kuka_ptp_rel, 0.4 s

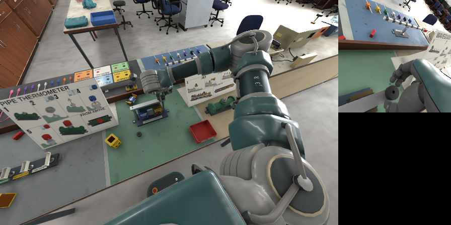R joints 95 43 -112 115 -126 92 -55, 519 -168 170, 1 1 -100, 66 -75 0, 36, tips 15 21 124, 23 72 125, 6 72 125, -10 41 61, -22 39 55. Torso joints 800. Base. Head -24 57. Camera 117 -32 657, 49 -22 -84, -41 -91 0

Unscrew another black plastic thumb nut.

PTP_REL {A1 -6.20, A2 -8.65, A3 8.85, A4 -18.93, A5 20.51, A6 16.73, A7 33.47}
GRIP(35.9)
SET_ring({ring_x 0.1, ring_y 0.2, ring_z 2.2})
SET_little({little_x -0.4, little_y 0.8, little_z 2.3})
